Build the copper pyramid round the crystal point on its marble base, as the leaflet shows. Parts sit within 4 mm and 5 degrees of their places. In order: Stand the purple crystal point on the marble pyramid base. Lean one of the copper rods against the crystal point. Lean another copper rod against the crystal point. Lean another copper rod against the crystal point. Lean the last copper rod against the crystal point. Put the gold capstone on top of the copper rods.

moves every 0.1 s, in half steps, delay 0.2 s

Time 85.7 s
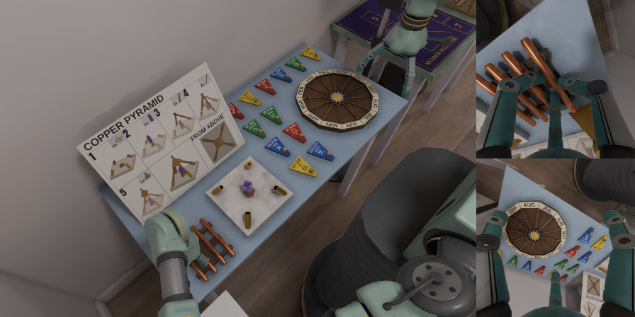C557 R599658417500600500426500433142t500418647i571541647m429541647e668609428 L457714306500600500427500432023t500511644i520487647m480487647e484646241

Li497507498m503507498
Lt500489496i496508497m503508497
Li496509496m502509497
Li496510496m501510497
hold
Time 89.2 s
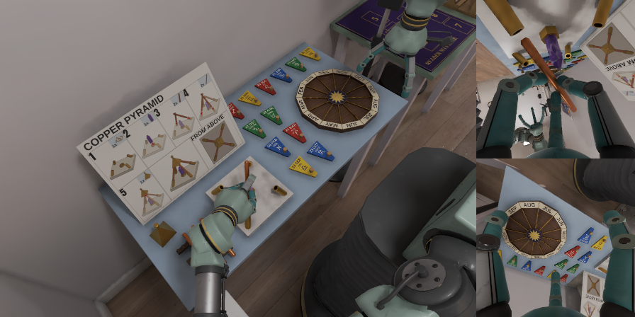C557 R599658417500600500426500433142t500418647i571541647m429541647e668609428 L497689346529557577404515525022t500511647i519489646m480489647e489652231

L502498498
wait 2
L502496496
hold
L501496494500500502500
L501498494
L501502492
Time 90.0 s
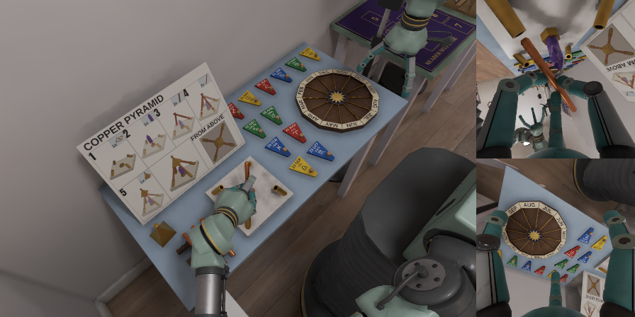C557 R599658417500600500426500433142t500418647i571541647m429541647e668609428 L497689346529557577404515525022t500511647i519489646m480489647e489652231

L503506490
L503508490
L503508490
L503510490
L502496500500500500500
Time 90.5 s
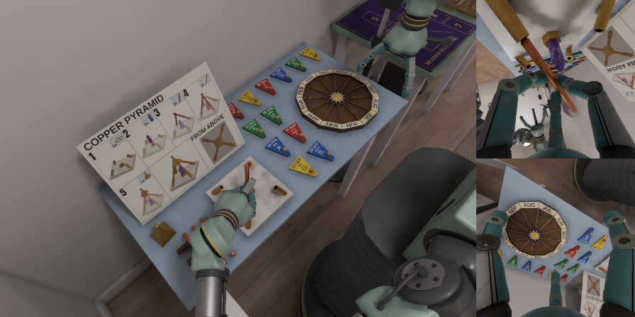C557 R599658417500600500426500433142t500418647i571541647m429541647e668609428 L497690345528557577404514525022t500511647i519489646m479489647e489652229

hold
hold
hold
hold
hold
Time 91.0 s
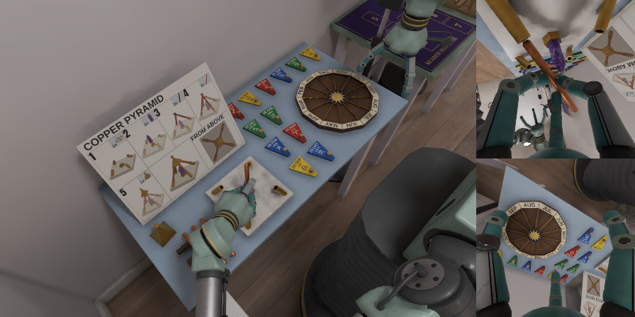C557 R599658417500600500426500433142t500418647i571541647m429541647e668609428 L497690345528557577404514525020t500511647i517490645m479490647e489652229

L504490502
L503486506
hold
L502492502
L502498498
hold
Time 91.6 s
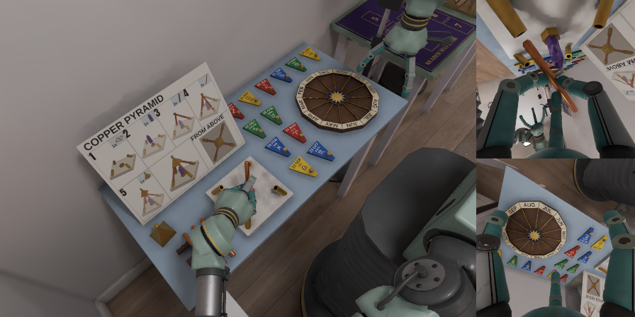C557 R599658417500600500426500433142t500418647i571541647m429541647e668609428 L498689346529557577404514525020t500511647i517490645m479490647e489652230

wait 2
L500496498500502500500
L500496496
L498496496498504502500
L501500494
L501502492
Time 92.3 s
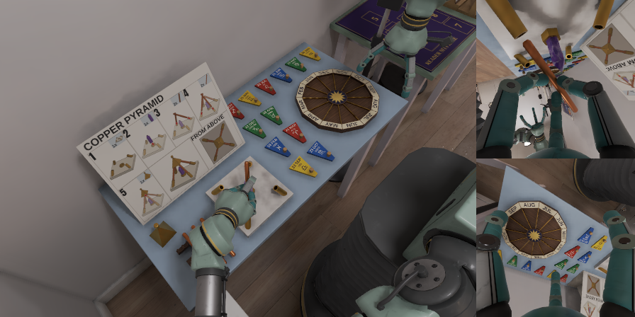C557 R599658417500600500426500433142t500418647i571541647m429541647e668609428 L497689345529557577404514526020t500511647i517490645m479490647e489652230

L503506490500500500500
L503508490
L503508490
L501508492
L502496500
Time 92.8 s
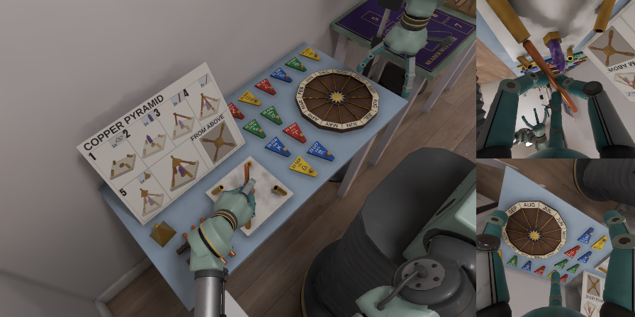C557 R599658417500600500426500433142t500418647i571541647m429541647e668609428 L497690344529557576405514526020t500511647i517490645m479490647e489652229

L502496500
hold
hold
hold
hold
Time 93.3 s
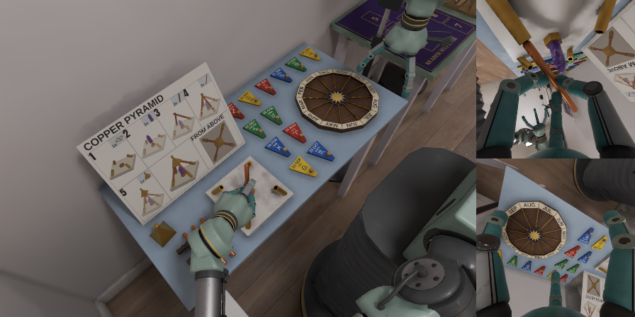C557 R599658417500600500426500433142t500418647i571541647m429541647e668609428 L497690344529557576405514526020t500511647i516490645m479490647e489652229

L504492502
L503488506500500502500
hold
L502492502
hold
hold
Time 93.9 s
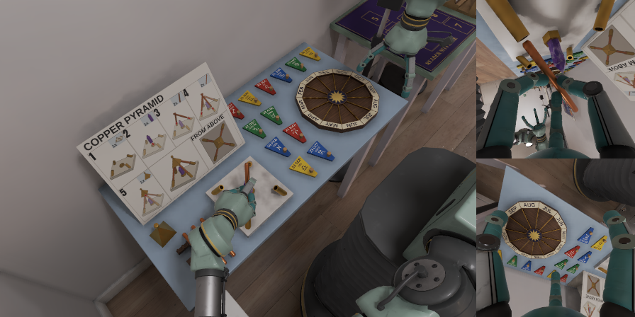C557 R599658417500600500426500433142t500418647i571541647m429541647e668609428 L497689345529558576404513526020t500511647i517489645m479490647e489652230

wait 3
L500498498
hold
L500500496
L503504494
L503506492
L503508490
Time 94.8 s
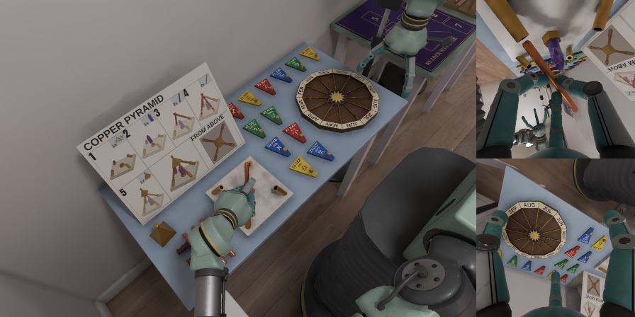C557 R599658417500600500426500433142t500418647i571541647m429541647e668609428 L497690344529558576404513526020t500511647i517489645m479490647e489652230

L501508490502500502500
L501510488
L502496500500500500500
Li506499503m503498500
hold
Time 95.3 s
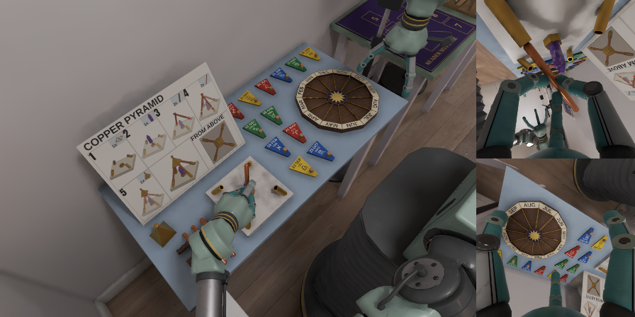C557 R599658417500600500426500433142t500418647i571541647m429541647e668609428 L497691343529558577404512526012t500503643i516494644m480495645e490651228

Li503494502m500494501
hold
hold
hold
hold
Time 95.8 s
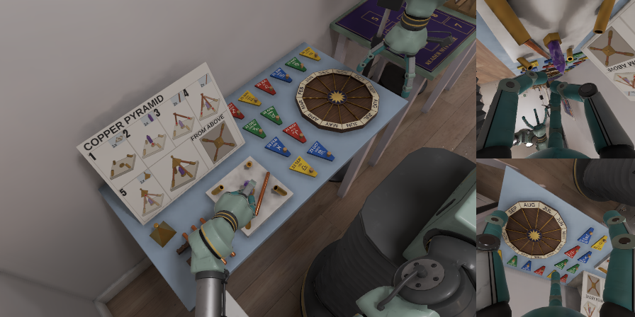C557 R599658417500600500426500433142t500418647i571541647m429541647e668609428 L497690344529557577404513526015t500499641i520489646m481489646e489652229

L502492502500500502500
L504488504
L504488504
hold
L502498498
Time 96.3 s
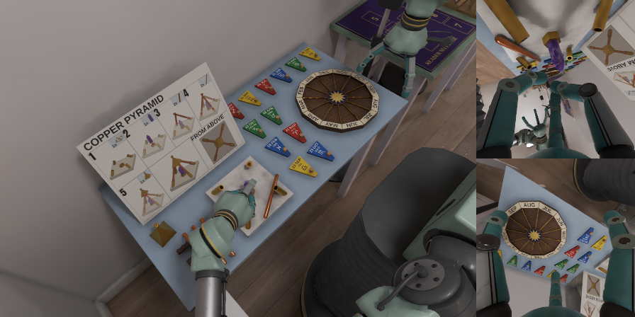C557 R599658417500600500426500433142t500418647i571541647m429541647e668609428 L497689345528558577404512526015t500499641i520489646m481489646e489651229

hold
hold
hold
hold
hold
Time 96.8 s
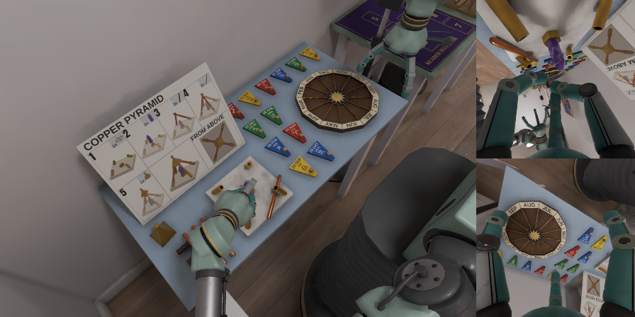C557 R599658417500600500426500433142t500418647i571541647m429541647e668609428 L497689344528558577404512526015t500499641i520489646m481489646e489651229

hold
hold
Lt500503502i502499501m498499501
Lt500520509i513492504m486492504
Lt500543513i531482505m468482505
Lt500569506i543475501m456475501
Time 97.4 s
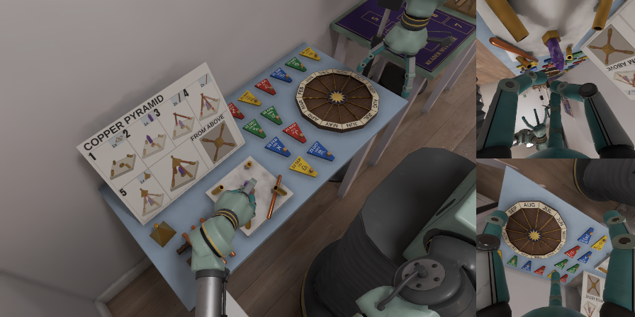C557 R599658417500600500426500433142t500418647i571541647m429541647e668609428 L497689344528558577404512526022t500505644i523487648m478487648e489651229

Lt500560497i538478496m462478496
Lt500540492i524486494m476486494
Lt500518494m489494496
hold
hold
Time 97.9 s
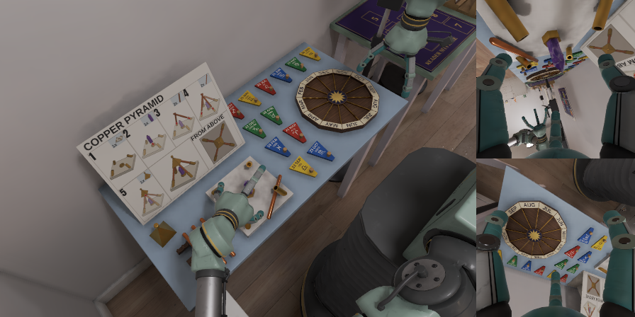C557 R599658417500600500426500433142t500418647i571541647m429541647e668609428 L497689344528558577404512526142t500580647i569460647m431460647e489651229

hold
L501486494500502502500t500488500i493504500m507504500
L501476488500504502500t500486500i489506500m511506500
L499468486501510506500t500488500i489506500m510506500
L501468486503518508500t500493500i490505500m509505500
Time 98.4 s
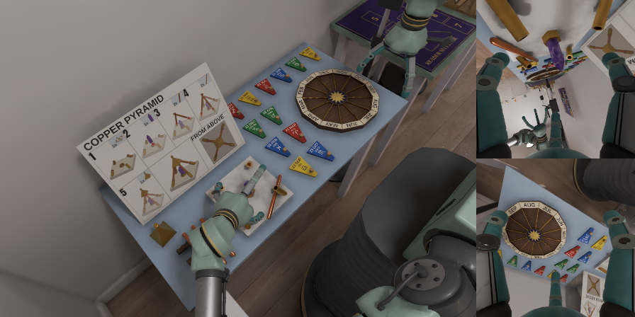C557 R599658417500600500426500433142t500418647i571541647m429541647e668609428 L497688344529558576404512527131t500573647i564463647m436463647e489651229

L501470490505528514500t500494500i490506500m510505500
L503468492507536517500t500495500i490506500m510505500
L504470496508542519500t500494500i490506500m510505500
L506470497510546521500t500493500i490506500m510506500
L508474499510546521500t500492500i490506500m510506500
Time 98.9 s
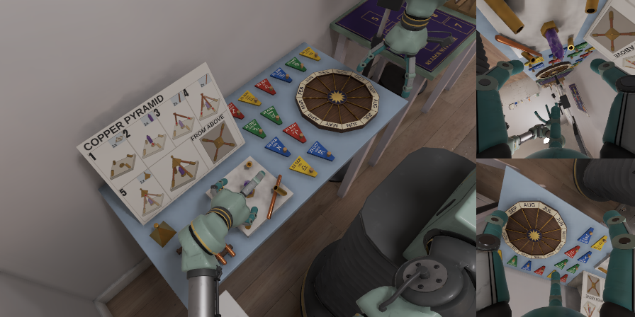C557 R599658417500600500426500433142t500418647i571541647m429541647e668609428 L497682342537558572411502545102t500563647i549472647m450471647e488649230

L508476499510546523500t500492500i490506497m510506499
L508480501508546521500t500492500i490506493m510506494
L510482503508546521500t500492500i490506489m510506490
L510484503508546521500t500492500i489506489m511506488
L510486505510544523500t500489494i490505493m510506491
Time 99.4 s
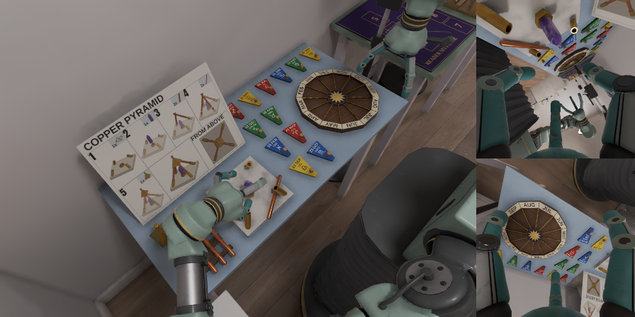C557 R599658417500600500426500433142t500418647i571541647m429541647e668609428 L499678341550560562430486570069t500550647i533481640m466480642e486650237

L510488503510544523500t500488490i497502496m508505495
L512490505508544523500t500488488i498501499m502502498
L512490505508546521500t500488491i498502499m502501499
L514492505508546521500t500491495
L512494505508546521500t500498502i498501499m503502499
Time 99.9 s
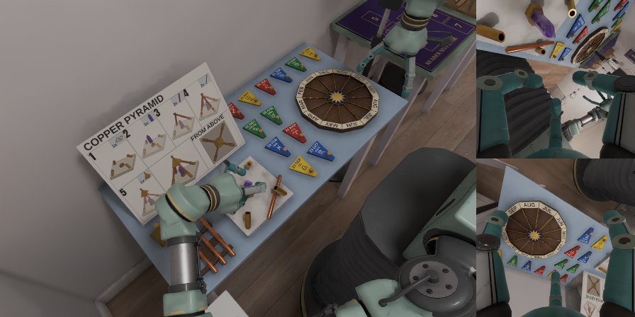C557 R599658417500600500426500433142t500418647i571541647m429541647e668609428 L501676342558565549459472587043t500532635i525486633m476486633e483649246

L512496505508544523500t500503503i495503497m506504497
L511496507510544523500t500503500i499500500m501500500
L513496507510544523500t500498497m499499501
L513498507508546521500t500495497
L513500507508546521500
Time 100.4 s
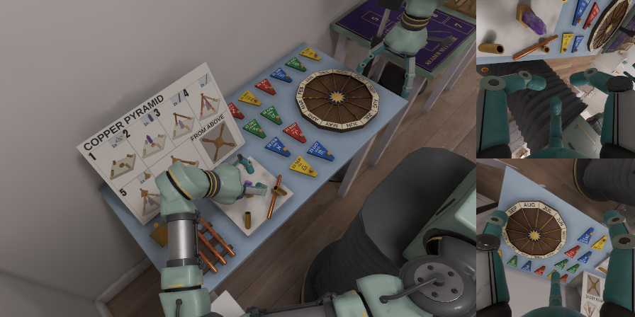C557 R599658417500600500426500433142t500418647i571541647m429541647e668609428 L503676343561572534492462592037t500530634i522488632m479488632e480647255

L513502507508546521500
L513504507510546523500
L513504507510544523500
L513504507508544523500
L515506507508544521500
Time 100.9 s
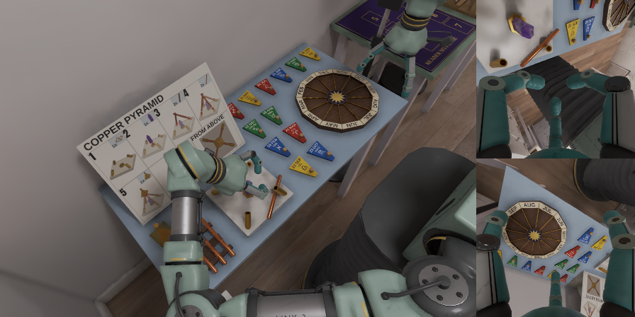C557 R599658417500600500426500433142t500418647i571541647m429541647e668609428 L505677344558579520528458586035t500526633i522487632m478487632e479644264

L515508507508546521500
L515510507508546521500
L515512507510546523500
L513512507510544523500
L514512505510544523500
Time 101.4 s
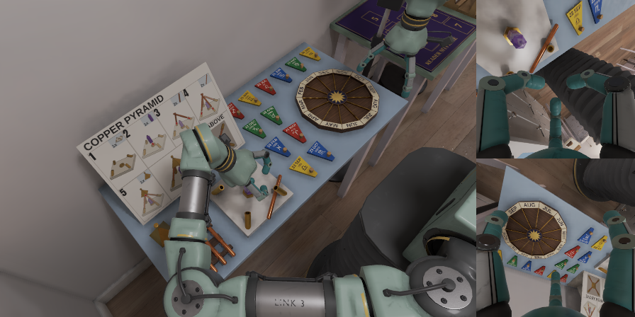C557 R599658417500600500426500433142t500418647i571541647m429541647e668609428 L508679346550586507559460570035t500526633i522487632m478487632e479640272

L516514505508544521500
L516516505508546521500
L515518507508546521500
L513520507510546521500
L513522507510544523500
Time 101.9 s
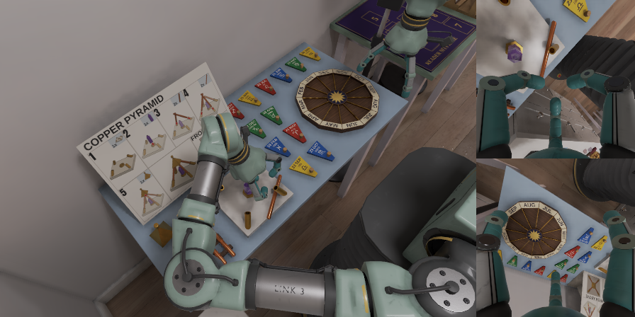C557 R599658417500600500426500433142t500418647i571541647m429541647e668609428 L510683347537593499583467545035t500526633i522487632m478487632e479637278

L514524505510544523500
L514524505508544523500
L514526505508546521500
L514530505508546521500
L514532505510546521500
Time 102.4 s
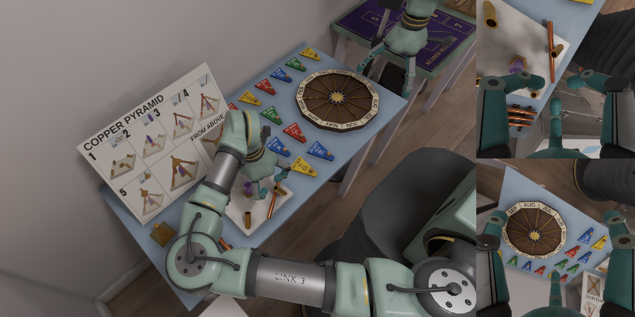C557 R599658417500600500426500433142t500418647i571541647m429541647e668609428 L512688349522598496597479514035t500526633i522487632m478487632e479635284

L514534505510544521500
L512536503510542521500
L510536503508538519500
L508536501507534517500
L506532501505526512500
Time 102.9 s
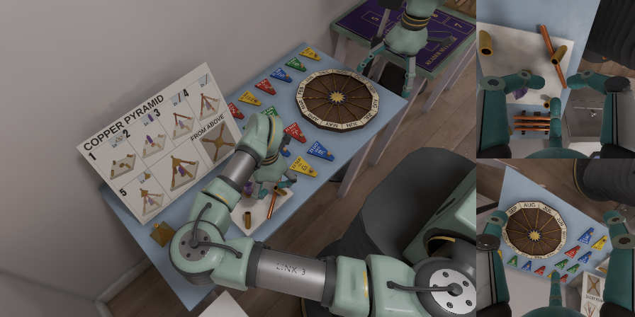C557 R599658417500600500426500433142t500418647i571541647m429541647e668609428 L514696350506600498598494483035t500526633i522487632m478487632e480635288

L504530498503518508500
L502522498
hold
hold
hold
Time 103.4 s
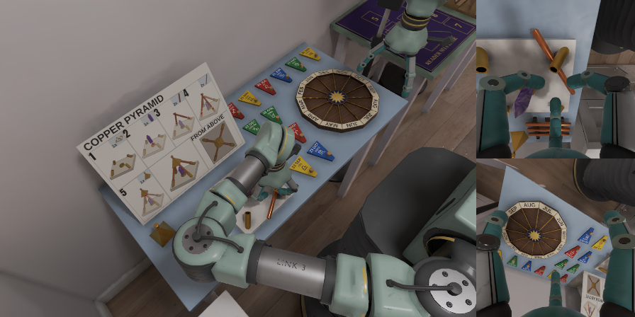C557 R599658417500600500426500433142t500418647i571541647m429541647e668609428 L515702350500600500595500470035t500526633i522487632m478487632e481636289

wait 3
L500498496
hold
hold
L498508498
L498518498
L498530498
L500536498
L502538496
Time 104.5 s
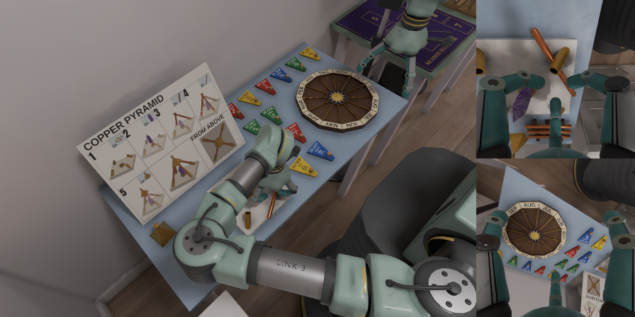C557 R599658417500600500426500433142t500418647i571541647m429541647e668609428 L514705350500600500595500470035t500526633i522487632m478487632e481638289

L504540496
L504536496
L504532496
L502520498502498502500
hold
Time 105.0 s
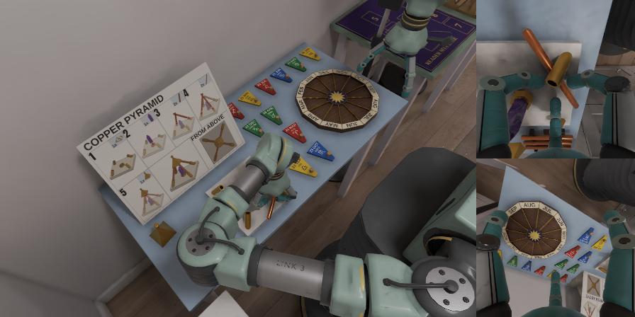C557 R599658417500600500426500433142t500418647i571541647m429541647e668609428 L515713350500600500595500470035t500526633i522487632m478487632e481643289

hold
L502498498500500500500
hold
hold
hold
L500500498
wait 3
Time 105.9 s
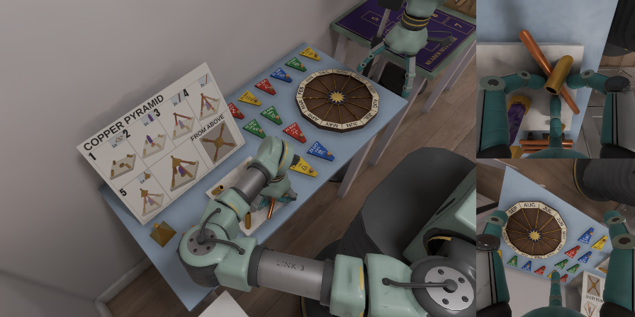C557 R599658417500600500426500433142t500418647i571541647m429541647e668609428 L515714350500600500596500471035t500526633i522487632m478487632e482644289

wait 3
Lt500495500i496502500m504502500
hold
Li496502500m504503500
Lt500497500i496502500m504503500
Lt500497500i496502500m504503500
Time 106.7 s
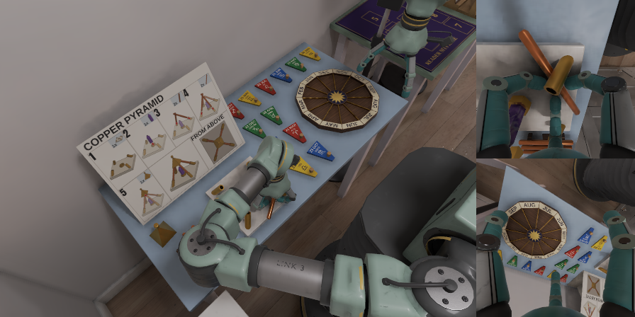C557 R599658417500600500426500433142t500418647i571541647m429541647e668609428 L515714350500600500596500471027t500521633i519489632m481489632e482644289

Lt500497500i496502500m504502500
Lt500496500i496503500m504502500
L500500498t500501500i496503500m504502500
Li496503500m504502500
Li496503500m504503500
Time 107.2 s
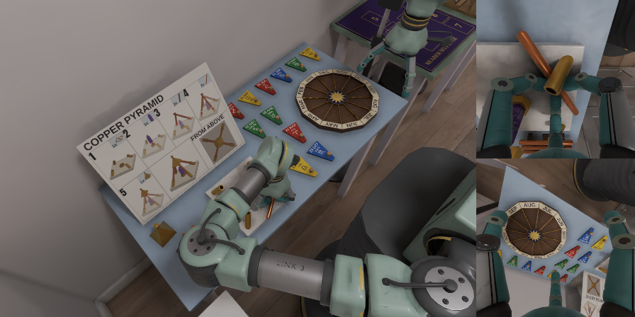C557 R599658417500600500426500433142t500418647i571541647m429541647e668609428 L515714350500600500596500471016t500518633i513492632m487492633e482644289

Li496502500m504503500
Li496502500m504503500
Li496503500m505503500
Li496503500m505503500
L502500498i498502500
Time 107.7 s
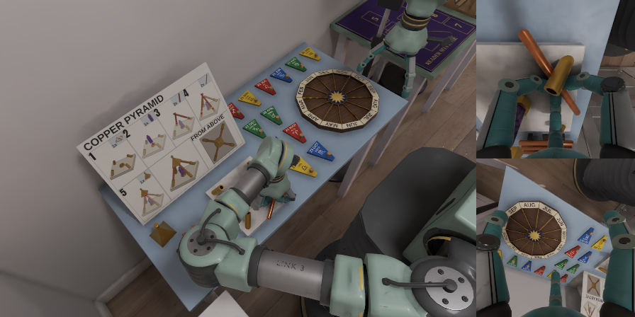C557 R599658417500600500426500433142t500418647i571541647m429541647e668609428 L515715350500600500596500471010t500521633i508495633m492495633e482644289

Lt500496498i498501497m503502497
Lt500493497i495503495m505503495
L502500498t500492496i493504494m507504493
hold
Lt500493497
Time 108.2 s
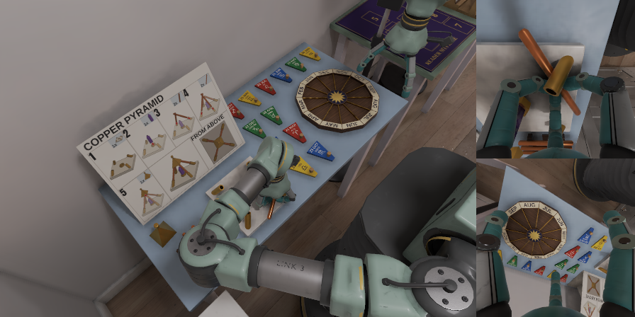C557 R599658417500600500426500433142t500418647i571541647m429541647e668609428 L515715350500600500596500471007t500519633i507496632m494496632e482644289

L500500498
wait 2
L492496499
L486490499
L478484498
L478478496
L480472496
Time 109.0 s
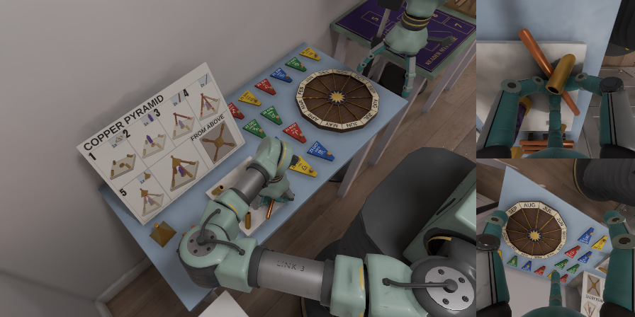C557 R599658417500600500426500433142t500418647i571541647m429541647e668609428 L513714350500600500596500471006t500518633i506496632m494496632e481644288

L480468496
L484462497
L486460495
L490456495
L494458495
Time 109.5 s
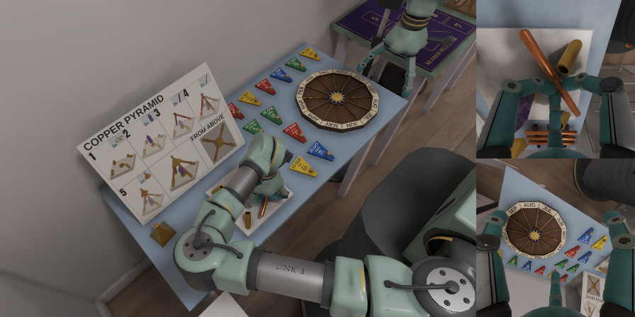C557 R599658417500600500426500433142t500418647i571541647m429541647e668609428 L509708350500600500596500471006t500518633i506496632m494496632e480639286

L498468496
hold
hold
hold
hold
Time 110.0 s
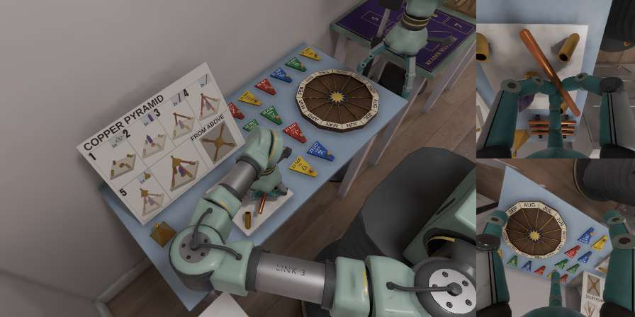C557 R599658417500600500426500433142t500418647i571541647m429541647e668609428 L508703349500600500596500471006t500518633i506496632m494496632e480636285

L500480498
L498460498
L495434494506500497500
L491420489515500493500
L485422485525498486500
L482430480534496481500
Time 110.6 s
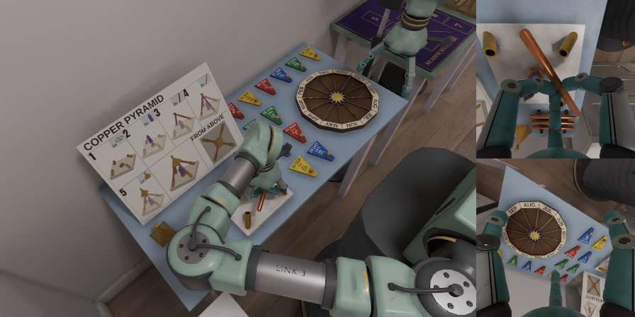C557 R599658417500600500426500433142t500418647i571541647m429541647e668609428 L508695349501600503596500471006t500518633i506496632m494496632e479632283

L476446478540496477500
L474460478542496478500
L474474480544496478500
L475484482544496476500
L477492484544496476500
